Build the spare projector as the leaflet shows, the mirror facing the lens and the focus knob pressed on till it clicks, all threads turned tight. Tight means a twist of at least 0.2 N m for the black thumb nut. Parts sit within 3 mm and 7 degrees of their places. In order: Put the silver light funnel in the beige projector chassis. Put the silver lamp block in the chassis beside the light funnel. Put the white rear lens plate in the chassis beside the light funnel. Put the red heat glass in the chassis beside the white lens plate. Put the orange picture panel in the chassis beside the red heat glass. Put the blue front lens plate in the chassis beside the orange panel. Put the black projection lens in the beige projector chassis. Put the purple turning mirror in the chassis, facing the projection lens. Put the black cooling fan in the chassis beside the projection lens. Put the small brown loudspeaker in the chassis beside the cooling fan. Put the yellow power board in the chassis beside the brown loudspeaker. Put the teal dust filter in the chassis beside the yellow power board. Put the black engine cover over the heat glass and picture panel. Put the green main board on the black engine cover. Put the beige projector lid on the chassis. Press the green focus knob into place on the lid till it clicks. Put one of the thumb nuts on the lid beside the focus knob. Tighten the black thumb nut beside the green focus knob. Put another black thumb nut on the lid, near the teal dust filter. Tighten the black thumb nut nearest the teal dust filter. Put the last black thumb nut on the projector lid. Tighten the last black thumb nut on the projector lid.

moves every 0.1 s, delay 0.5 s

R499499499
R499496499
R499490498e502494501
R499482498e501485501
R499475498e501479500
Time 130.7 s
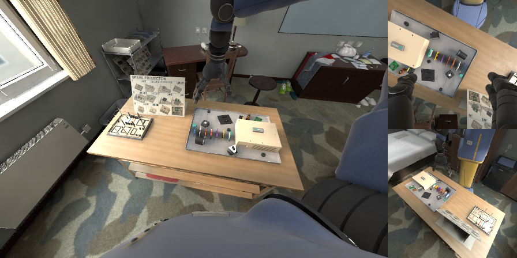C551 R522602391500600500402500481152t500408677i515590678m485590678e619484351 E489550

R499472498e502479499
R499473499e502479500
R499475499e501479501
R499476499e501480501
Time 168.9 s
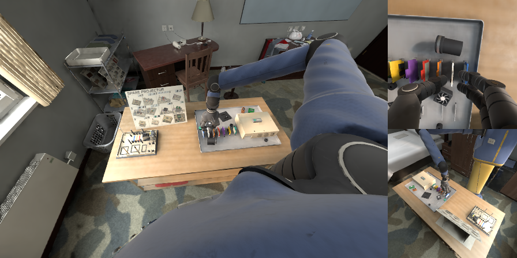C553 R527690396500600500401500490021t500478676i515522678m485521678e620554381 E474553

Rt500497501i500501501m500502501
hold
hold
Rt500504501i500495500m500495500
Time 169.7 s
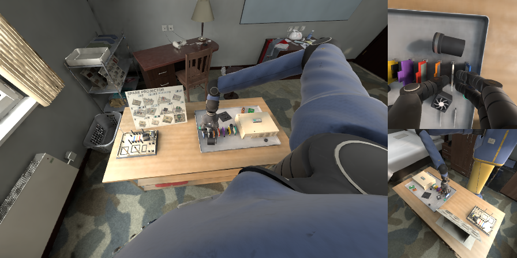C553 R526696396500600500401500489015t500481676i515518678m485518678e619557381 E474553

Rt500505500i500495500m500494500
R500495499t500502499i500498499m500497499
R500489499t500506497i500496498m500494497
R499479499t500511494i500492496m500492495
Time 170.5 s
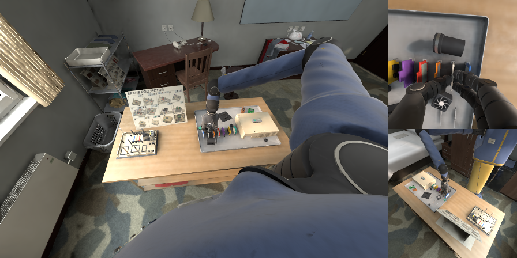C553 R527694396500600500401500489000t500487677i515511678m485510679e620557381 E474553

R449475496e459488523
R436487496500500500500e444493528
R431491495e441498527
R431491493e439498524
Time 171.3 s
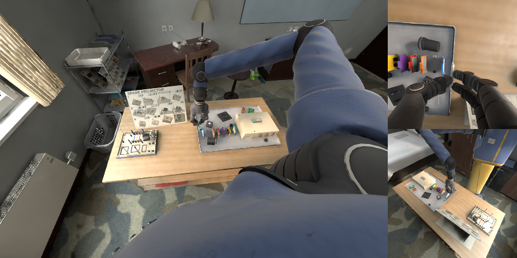C553 R500671395500600500401500489000t500489676i515510678m485510678e600546391 E474553

R430492493500500501500e439502508
R431491494e438501504
R431490494501500502500e440499501
R432492493e436489497
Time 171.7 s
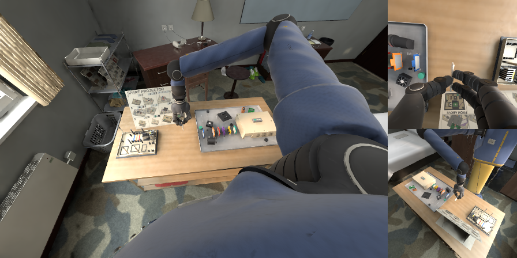C553 R475668393499600500401499489000t500489676i515510678m485510678e579545398 E474553

R433490494e436482494
R434491494e437488491
R435493494500500501500e441498489
R440499495e446507488
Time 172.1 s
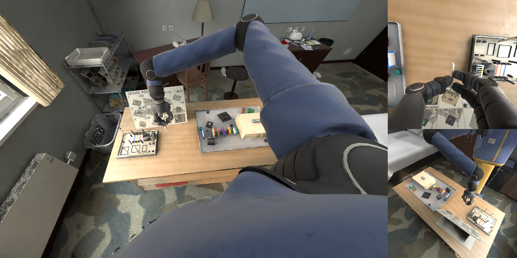C553 R447666391499600499401499489000t500489676i515510678m485510678e552544401 E474553

R450512496e457515490
R466527496e469523493
R484539497e481527496
R495542498
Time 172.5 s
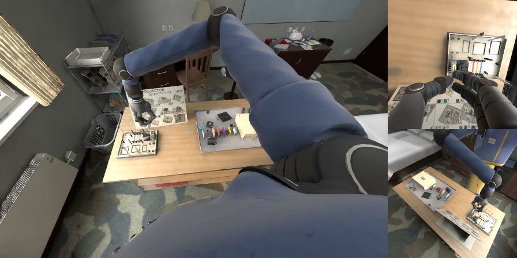C553 R416662389498600499401498489000t500489676i515510678m485510678e519539398 E474553

R501539499501500501500
R501529499
R501519498
R500510498
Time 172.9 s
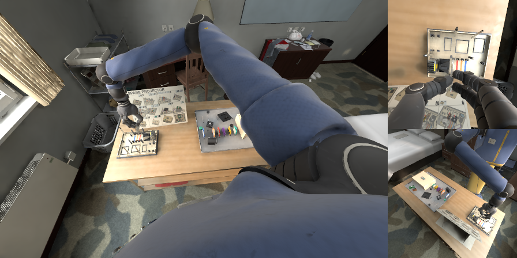C553 R401670389497600499401497489000t500489676i515510678m485510678e506544395 E474553

R500504499
R500500499
hold
hold
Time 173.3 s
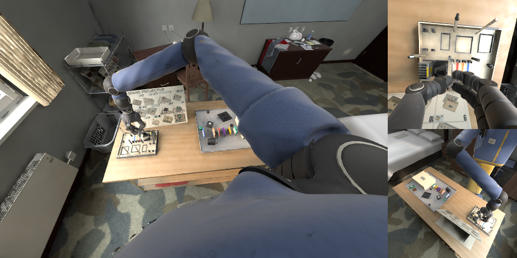C553 R401685388497600499401497489000t500489676i515510678m485510678e502555393 E474553

hold
hold
hold
R500499499500500501500
R500500499500499502500
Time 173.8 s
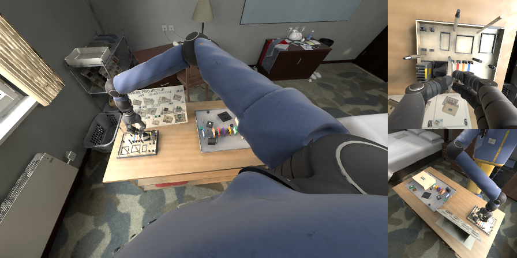C553 R401687388497600500401497489000t500489676i515510678m485510678e502556393 E474553

R500501499499498502500
R500502499499497502500
R500504499
R499505499
R499505498
R500504498e496502499
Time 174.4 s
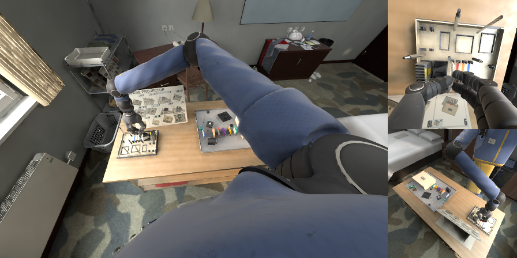C553 R401687388495600499401495488000t500489676i515510678m485510678e504557394 E474553

R500502499
hold
hold
hold
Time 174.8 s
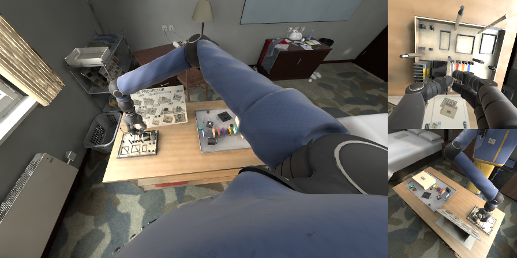C553 R400689388493600498401493486000t500489676i515510678m485510678e505558394 E474553

hold
R499503498500500499500
R498507498500500497500
R498510498501500497500
R498508499501500497500
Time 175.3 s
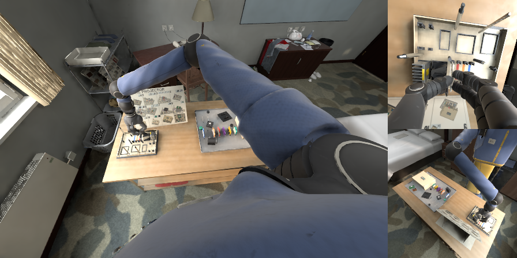C553 R401690389493600498401493486000t500489676i515510678m485510678e504557394 E474553

R499504499
R499500499
hold
hold
hold
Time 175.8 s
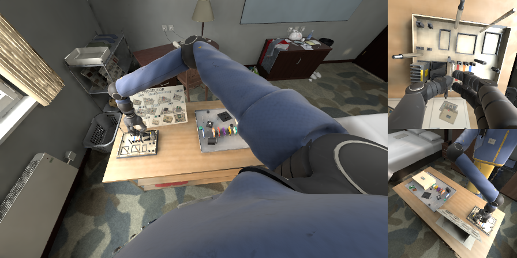C553 R400693388496600499401496486000t500489676i515510678m485510678e501559393 E474553

Rt500501500i500504500m500504500
Rt500501500
Rt500501500
Rt500501499i500504499m500504499
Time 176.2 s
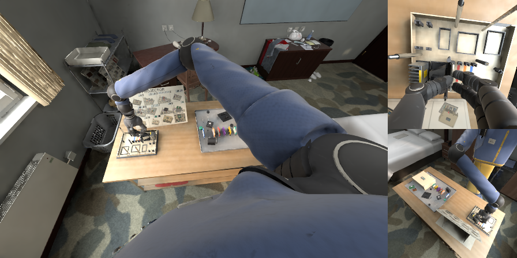C553 R400694389498600499401498486000t500489676i515510678m485510678e499560392 E474553

Ri500504500m500505500
Ri500504500
Rt500501500
hold
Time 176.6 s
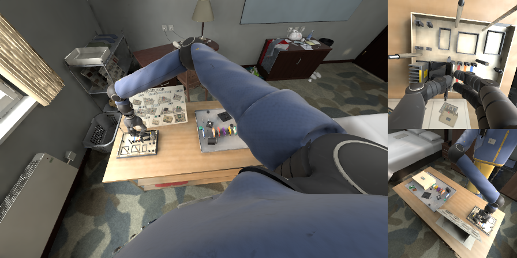C553 R400694389498600499401498486002t500488677i515514678m485513678e499560392 E474553

hold
R500493498
R500485498
R500473499
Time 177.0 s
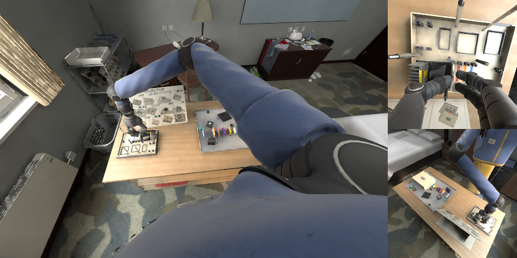C553 R400694389498600499401498486007t500488676i515518678m485517678e499560392 E474553

R502464499
R514463500
R528470501
R545484503500501499500m500501500e539485512
R556495503e548490513
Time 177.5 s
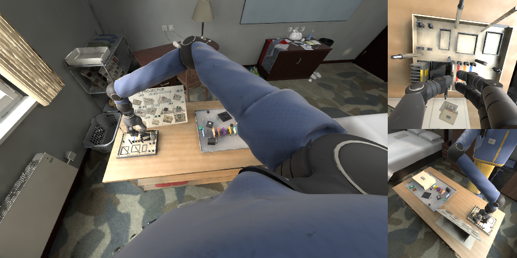C553 R400691388498600499401497486007t500488677i515518678m485518678e500558392 E474553

R563501503e555496512
R565502503e558498510
R565501503499501499500
R564500504
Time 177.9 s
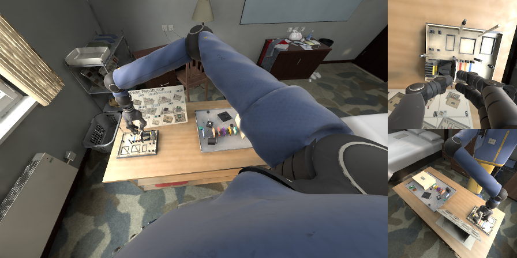C553 R408677389497600500401497486007t500489676i515518678m485518678e513548397 E474553

R565502504e560498502
R565502503500501499500
R565501503
R566501503e561500493
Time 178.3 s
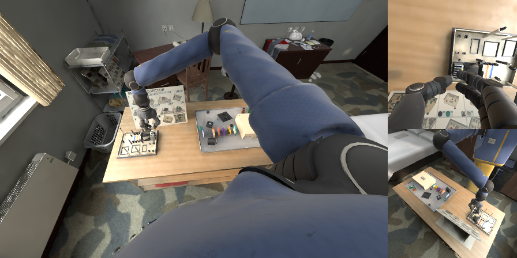C553 R434678390498600500401498487007t500489676i515518678m485518678e537546401 E474553

R566501504e561499490
R565500504500501499500e561500487
R565500503e562499484
R565501502e560501481
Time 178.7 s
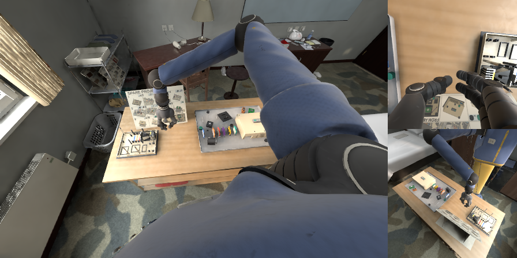C553 R461679392498600500401498489007t500489676i515518678m485519678e563546400 E474553

R565500504500500499500e560500478
R565502504500501499500e559502475
R564501503500501499500
R563501503
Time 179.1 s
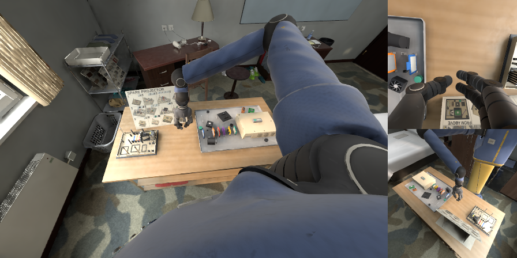C553 R488678394498600500401498489007t500489676i515518678m485519678e589544395 E474553

R557501503
R550500502e542502472
R540499501500501499500
R531499501
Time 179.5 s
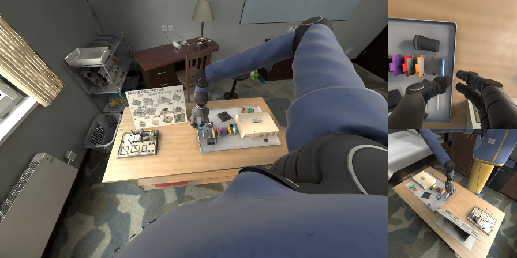C553 R512680396499600500401499490007t500489676i515518678m485519678e608544388 E474553

R520500500
R512499500
R505499500
R501498499501500499500
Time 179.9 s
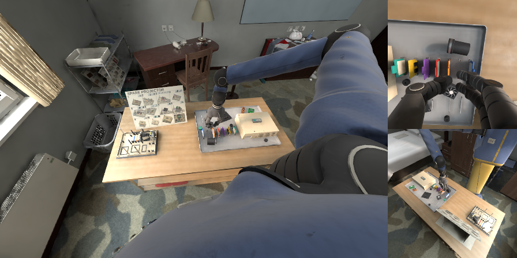C553 R536681397499600500400499490007t500489676i515518678m485519678e629546375 E474553

hold
hold
hold
R500504499t500491500
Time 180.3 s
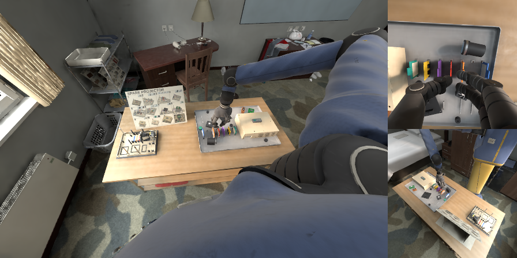C553 R546681398499600500400499491007t500489676i515518678m485519678e638547368 E474553

R500510500500499500500e499509501
R500519500500498500500e499516502
R500523501500498500500
R501523500
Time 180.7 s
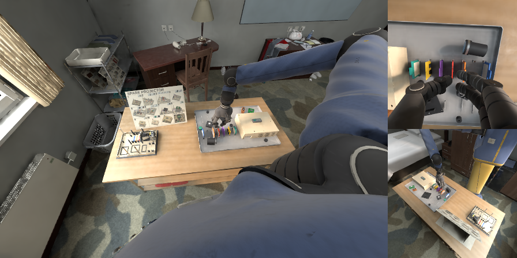C553 R546681398500600500400500491007t500489676i515518678m485519678e638547369 E474553

R500518499
R500513498
R499508498
hold
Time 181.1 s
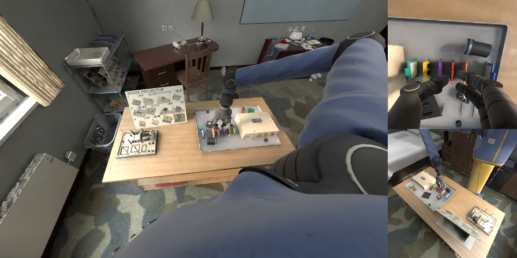C553 R546688398500600500401500489016t500480676i515518678m485519678e636551370 E474553

hold
hold
hold
hold
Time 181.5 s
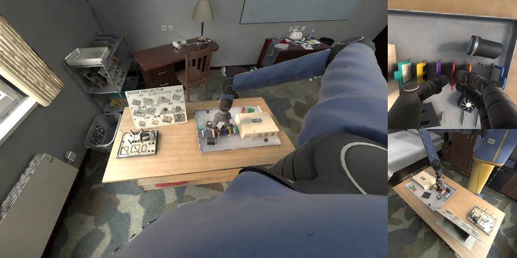C553 R546695398500600500401500489016t500480676i515518678m485519678e635553371 E474553

Rt500505500i500496500m500496500
hold
Ri500496500m500496500
Rt500505500i500495500m500495500
Rt500505500
Rt500505500i500495500m500496500
Rt500505500i500495500m500495500
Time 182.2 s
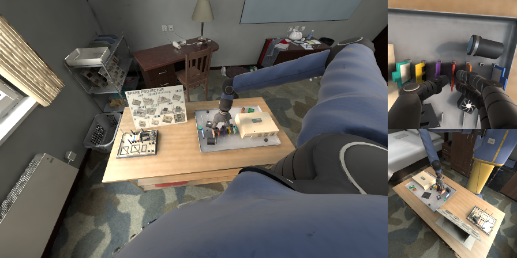C553 R546695398500600500401500489013t500482677i515517678m485517678e635554371 E474553

Rt500501500i500499500m500499500
Rt500505497i500496498m500497498
Rt500509495i500493496m500494496
Rt500512494i500491496m500492496
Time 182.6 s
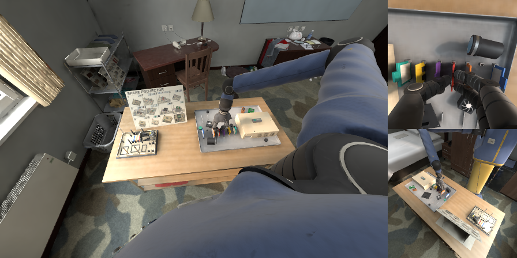C553 R546695398500600500401500489003t500487677i515512678m485513678e635554371 E474553

hold
R499495499
R499489499
R500478499
R500467499
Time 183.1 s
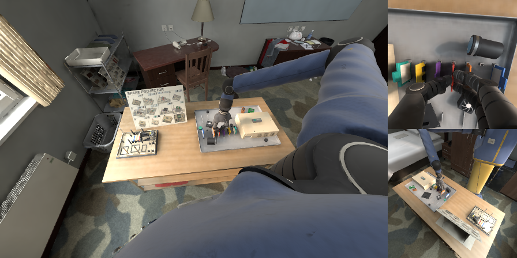C553 R546695398500600500401500489000t500489676i515511678m485511678e635554371 E474553

R494459498
R484456497
R468462497e483483514
R451476496e463486528
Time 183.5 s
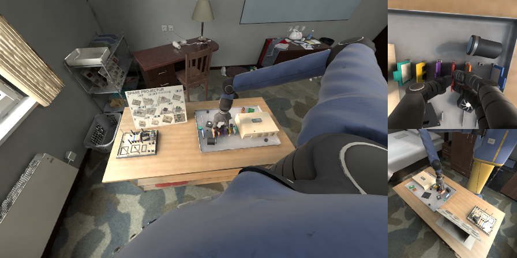C553 R546694398500600500401500489000t500489676i515511678m485511677e635553370 E474553

R438487495e449491536
R432492494499500500500e446497535
R431492494e445498532
R432492493500500501500e443498529
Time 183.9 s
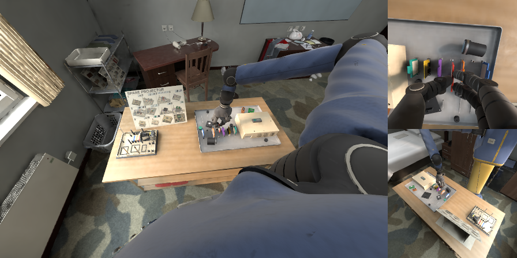C553 R542677398499600501401499489000t500489676i515511678m485511677e635547371 E474553

R432492493e440497527
R432492493500500501500e439498523
R431493493e439500520
R432494493e439501516
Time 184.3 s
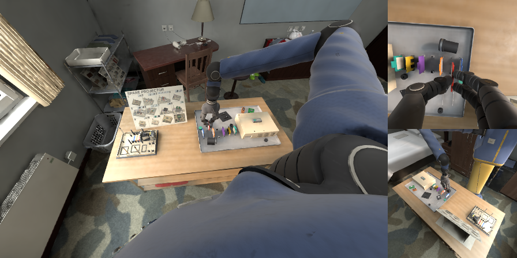C553 R517671397500600500401500489000t500489676i515511678m485511677e613544385 E474553

R432490494e440498514
R432492494500500501500e439502510
R431491494501500502500e439500507
R433495492e439502504
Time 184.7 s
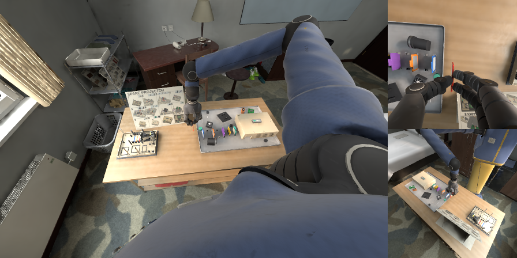C553 R493670395499600500401499489000t500489676i515511678m485511677e592543394 E474553

R432490494e441499502
R433494493500501501500e441503499
R432493493e441502496
R432493493e438502492
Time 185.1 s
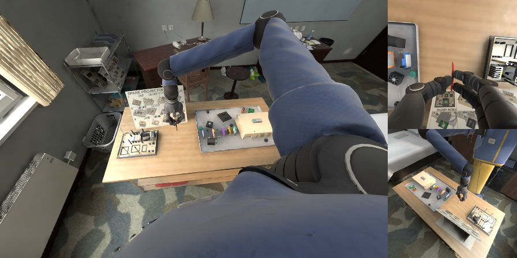C553 R465667393499600499401499489000t500489676i515511678m485511677e566542400 E474553

R432492493501500501500e436491488
R434493494501500502500e439484485
R442501494e446495485
R455516495e456512487
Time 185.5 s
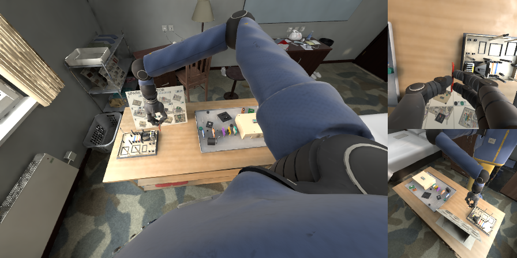C553 R434665391498600499401498490000t500489676i515511678m485511677e533542400 E474553

R471530497
R487539499
R498542499
R502538499
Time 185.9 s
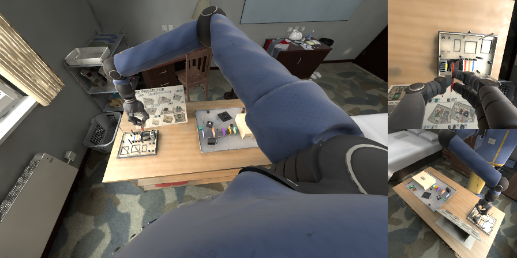C553 R406662389497600499401497490000t500489676i515511678m485511677e507538394 E474553

R500528499
R500518498
R500508498
R500503498t500510496i500491496
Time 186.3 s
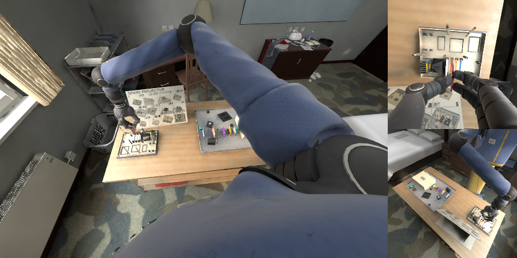C553 R396673388497600499401497490000t500489676i515511678m485511677e499545392 E474553

Re497499499
hold
hold
hold
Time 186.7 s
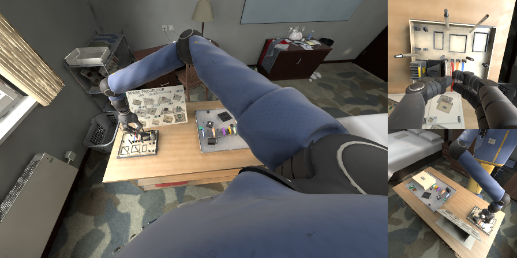C553 R396686388496600500401496490000t500489676i515511678m485511677e497554391 E474553

hold
hold
R500500499499500500500
R500502500499500501500
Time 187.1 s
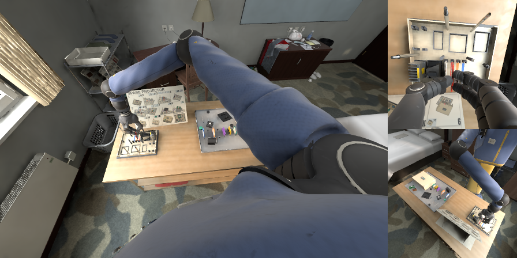C553 R396687388496600500401496490000t500489676i515510678m485511677e497554392 E474553

R500503500498500501500
R501503500498500501500
R500504499
R500505499
R499505499
R499504499
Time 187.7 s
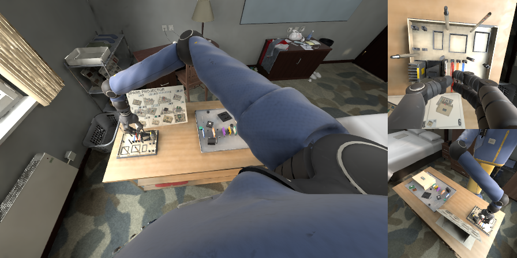C553 R396688388495600499401495490000t500489676i515510678m485511677e498555392 E474553

hold
hold
hold
hold
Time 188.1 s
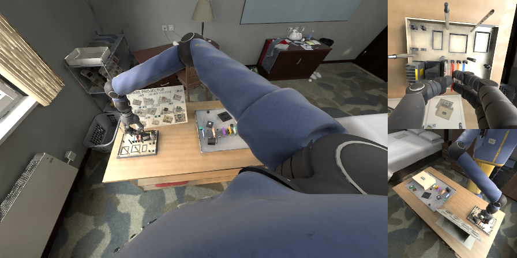C553 R396690388495600497401494490000t500489676i515510678m485511677e498556392 E474553

hold
R499502499500500499500
R499504499501500497500
R498506498501500497500
